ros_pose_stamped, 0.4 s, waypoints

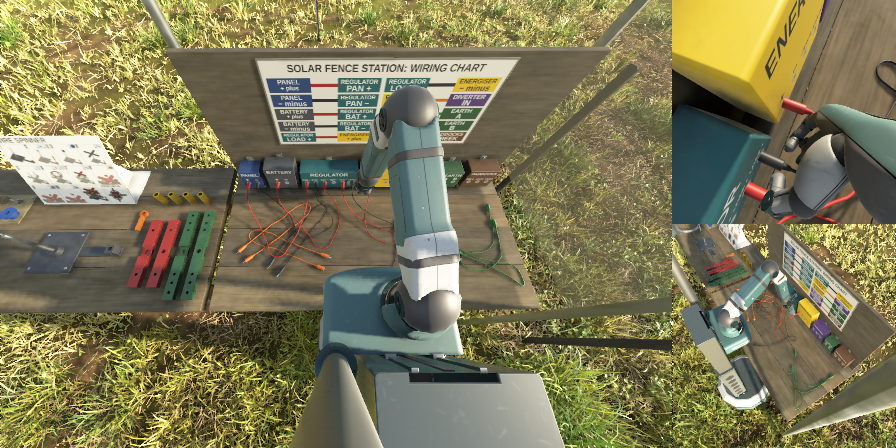R 586 104 78, 44 61 -65, -1 -73 -69, 19, tips 16 23 106, 17 70 107, 7 44 68. Base. Head 0 64. Camera 2 173 896, 44 0 -90, 0 -100 0
pose: {position: {x: 0.5857, y: 0.1035, z: 0.0780}, orientation: {x: -0.905, y: 0.087, z: -0.209, w: 0.359}}
gripper: {position: 0.0185}
thumb: {thumb_x: 0.0158, thumb_y: 0.0233, thumb_z: 0.1064}
index: {index_x: 0.0172, index_y: 0.0701, index_z: 0.1072}
middle: {middle_x: 0.0066, middle_y: 0.0437, middle_z: 0.0677}
base: {forward: 0.0000, left: 0.0000, turn_left: 0.000}
head: {pan: 0.001, tilt: 1.116}

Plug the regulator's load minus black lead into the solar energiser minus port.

pose: {position: {x: 0.5519, y: 0.0791, z: 0.1321}, orientation: {x: -0.927, y: -0.066, z: -0.169, w: 0.328}}
gripper: {position: 0.0198}
thumb: {thumb_x: 0.0168, thumb_y: 0.0227, thumb_z: 0.1063}
index: {index_x: 0.0167, index_y: 0.0715, index_z: 0.1073}
middle: {middle_x: 0.0066, middle_y: 0.0433, middle_z: 0.0739}
